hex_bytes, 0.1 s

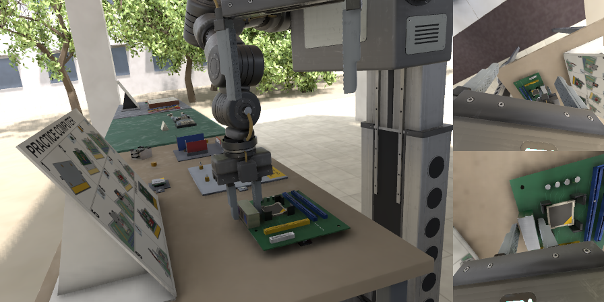R 8 296 612, 0 100 1, 96 0 27, 38. L 61 31 346, 0 100 0, -92 0 40, 110. Base. Camera 334, -3 26 96, 99 11 0

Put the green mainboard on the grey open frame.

8007FF7FA800800800FFF800800800800800800000800800800
